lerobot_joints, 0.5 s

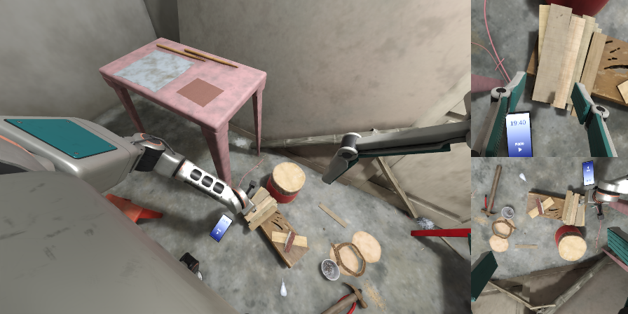R joints 162 28 -79 123 -101 119 -122, 485 -98 846, 0 0 -100, 0 100 0, 144. L joints 88 24 -100 87 36 -65 92, 570 99 229, 33 -11 -94, -29 -96 1, 66. Torso joints 15. Camera 341 37 1040, 45 28 -85, 53 -85 0
{"right_j1.pos": 161.6, "right_j2.pos": 27.8, "right_j3.pos": -78.9, "right_j4.pos": 122.6, "right_j5.pos": -100.9, "right_j6.pos": 118.7, "right_j7.pos": -121.7, "right_grip.pos": 100, "left_j1.pos": 87.9, "left_j2.pos": 24.1, "left_j3.pos": -99.7, "left_j4.pos": 87.5, "left_j5.pos": 36.2, "left_j6.pos": -65.4, "left_j7.pos": 92.3, "left_grip.pos": 46, "t1.pos": 15.4}

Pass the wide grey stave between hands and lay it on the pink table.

{"right_j1.pos": 161.9, "right_j2.pos": 27.8, "right_j3.pos": -78.8, "right_j4.pos": 122.5, "right_j5.pos": -100.8, "right_j6.pos": 118.9, "right_j7.pos": -121.7, "right_grip.pos": 100, "left_j1.pos": 85.2, "left_j2.pos": 16.4, "left_j3.pos": -101.8, "left_j4.pos": 68.8, "left_j5.pos": 31.2, "left_j6.pos": -52.3, "left_j7.pos": 88.3, "left_grip.pos": 43, "t1.pos": 14.4}
